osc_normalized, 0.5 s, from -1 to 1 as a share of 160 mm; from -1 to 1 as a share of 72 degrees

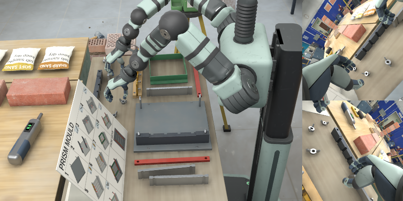R 561 -187 84, -9 -5 -99, 94 32 -10, 28, tips 13 19 104, 18 60 105, 3 60 105, -11 60 102. L 518 10 103, 0 -1 -100, -100 -5 0, 40, tips 13 -13 104, 17 -66 105, 3 -66 105, -10 -66 102. Base. Camera 196 1212 1065, 12 -77 -63, -99 -12 -5

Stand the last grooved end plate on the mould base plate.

[-0.002, -0.002, 0.001, 0.000, 0.000, 0.000, 0.30, 0.000, 0.000, 0.000, 0.000, 0.000, 0.000, 0.000, 0.000, 0.000, 0.000, 0.000, 0.000, 0.000, -0.001, 0.000, 0.000, 0.000, 0.000, 0.00, 0.000, 0.000, 0.000, 0.000, 0.000, 0.000, 0.000, 0.000, 0.000, 0.000, 0.000, 0.000, 0.137, 0.157, -0.087]
